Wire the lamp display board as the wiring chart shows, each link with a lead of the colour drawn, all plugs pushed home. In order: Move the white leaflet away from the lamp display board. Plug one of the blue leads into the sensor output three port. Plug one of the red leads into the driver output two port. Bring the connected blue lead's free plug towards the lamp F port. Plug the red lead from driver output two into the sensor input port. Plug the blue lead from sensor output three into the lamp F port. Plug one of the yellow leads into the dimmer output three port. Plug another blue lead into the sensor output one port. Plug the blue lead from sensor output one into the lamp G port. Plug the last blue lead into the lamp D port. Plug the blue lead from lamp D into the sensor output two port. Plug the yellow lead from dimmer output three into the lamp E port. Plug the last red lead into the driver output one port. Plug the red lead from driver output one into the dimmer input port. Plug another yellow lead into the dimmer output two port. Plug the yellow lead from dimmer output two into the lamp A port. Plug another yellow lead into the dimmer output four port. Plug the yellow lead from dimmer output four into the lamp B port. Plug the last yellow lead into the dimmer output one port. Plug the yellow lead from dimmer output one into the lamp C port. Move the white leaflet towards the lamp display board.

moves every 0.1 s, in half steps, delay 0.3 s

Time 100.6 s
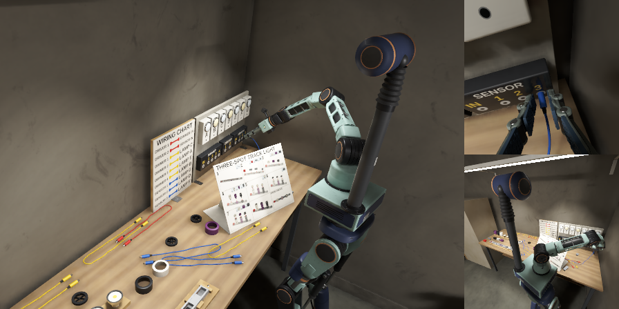C528 R550734741438570536550500587024e631637653

R538458471499494496500
R538462462496484491500
R538466452495474485500
R539468444492466480500
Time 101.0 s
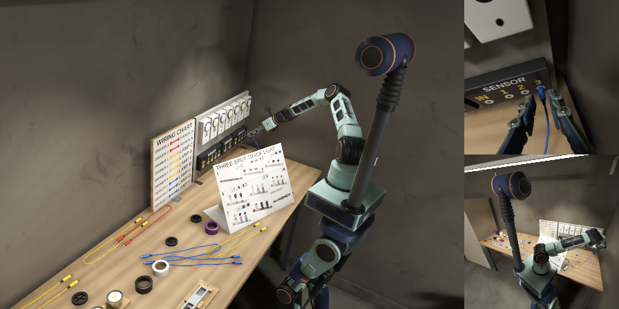C528 R556727737438570536549499587024e638627650

R539470436490462476500
R539470434493460472500
R539468432495458473500
R541468433495458473500
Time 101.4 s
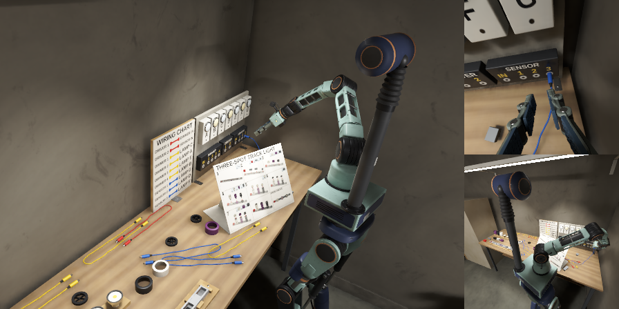C528 R564720726441578521531498595024e637616645

R543470433497458471500
R540468430499458471500
R541468433502458470500
R541468435505458472500
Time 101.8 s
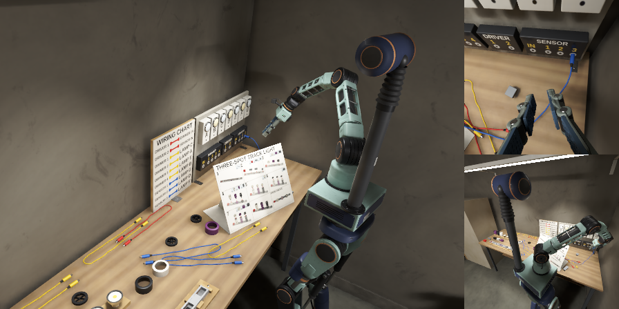C528 R573713711455589503502498600024e634606638

R541468435505460472500
R538472442507464475500
R529476453506470481500
R523482464503476484500
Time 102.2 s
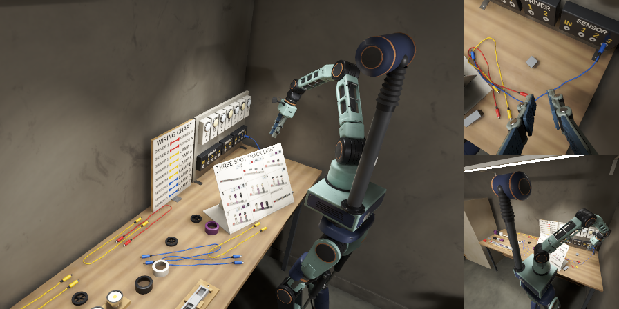C528 R582706697474596495471497596024e631595629

R517488475502484488500
R509494487501490494500
hold
hold
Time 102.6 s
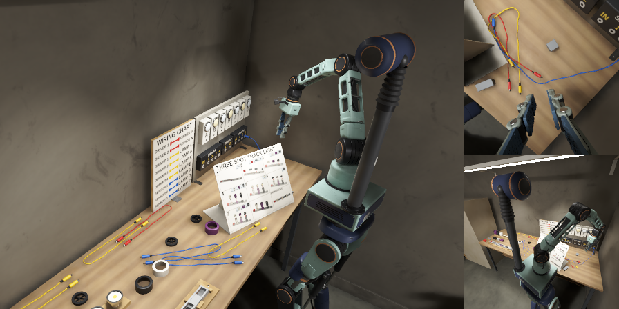C528 R587702688487599495454498589024e630589622

hold
R496498497498512500500
R495498495497524504500
R493498495499532506500
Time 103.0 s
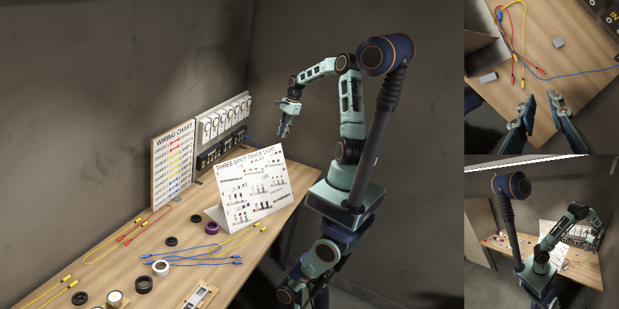C528 R588701686490599495450499586024e629588621

R493496495499540508500
R491496492499546508500
R491498494499550508500
R489498492499550508500
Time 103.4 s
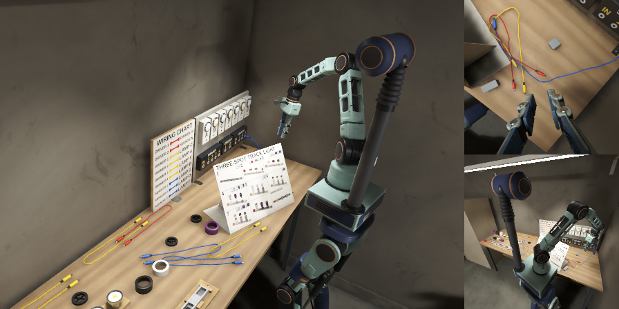C528 R587700685486599496467499594024e629587619

R491498492500550508500
R489498492502548509500
R489500492502550509500
R491500492502550509500
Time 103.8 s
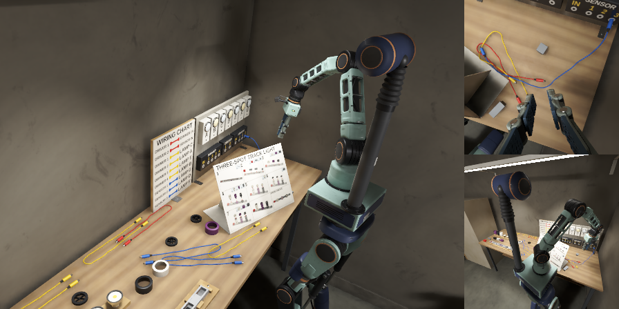C528 R585700684480598502504499600024e629583614

R491500492502550509500
R491500492504548509500
R491500492504550509500
R491500492505550507500
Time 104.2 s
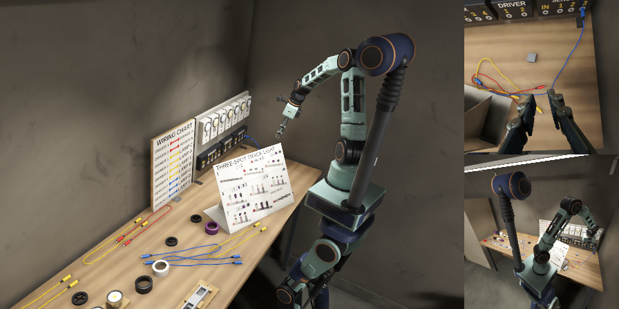C528 R583700682476596513541498591024e627580608

R491500494505550505500
R491500494505550505500
R491500492507550503500
R493500493508550501500
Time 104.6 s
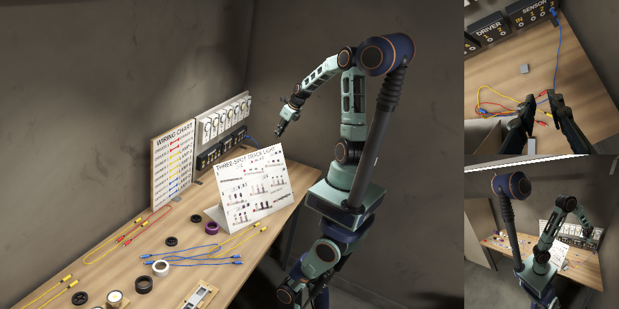C528 R581700681476594524568499573024e624578602

R491500492508550501500
R493502493507552503500
R493502495509550504500
R491508492510550502500
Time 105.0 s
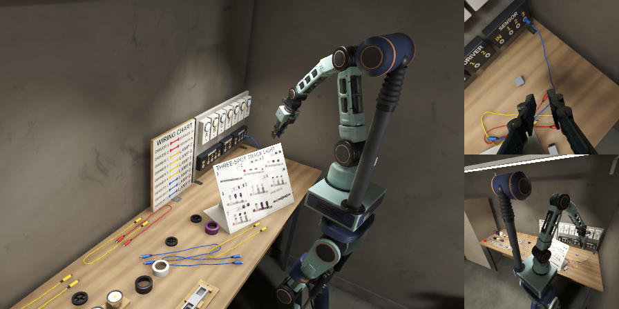C528 R579700679485592536590498543024e617576595

R489518492510552500500
R491544492508552500500
R493574493508550500500
R493600495508546500500
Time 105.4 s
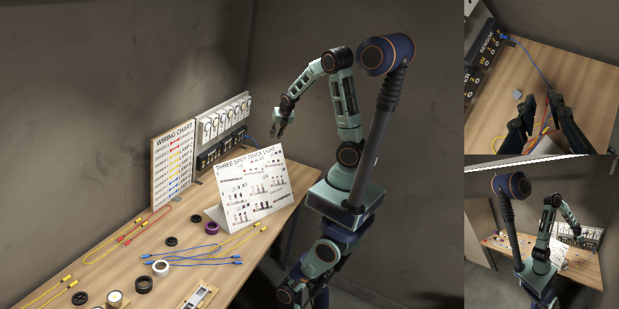C528 R578700678497589545600500506024e603578587

R493616493509540498500
R495610495507532497500
R497596495506528499500
R497576495504522501500
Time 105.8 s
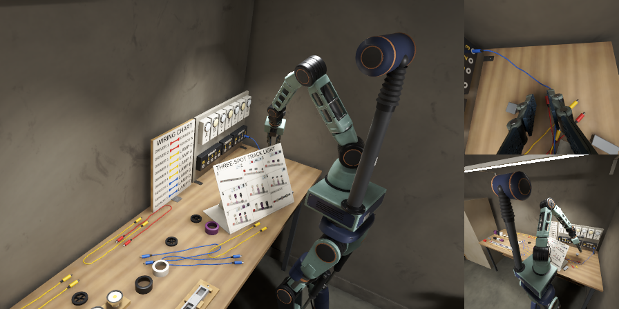C528 R576715676515586548595500470024e578591583

R497552495502514500500
R500528498
R500508498
R500500498500500500500
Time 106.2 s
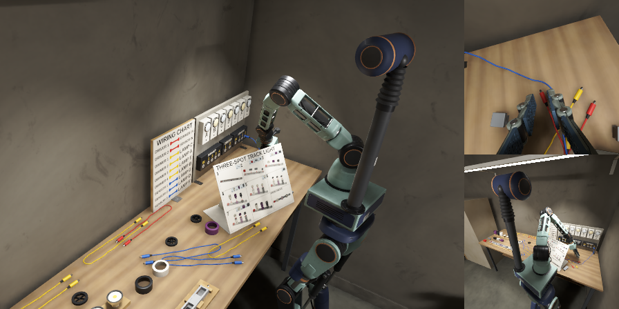C528 R575736675527584547586500450024e560612583

hold
hold
R500520508500500500504
R501544515500498500500
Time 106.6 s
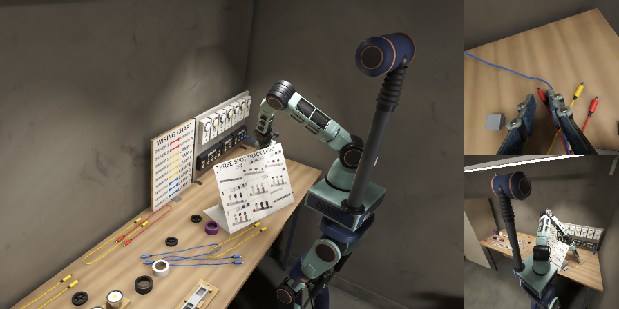C528 R575740675528584547585501447024e558615584

R503556517
R503552515500498502500
R502544509
R501532504
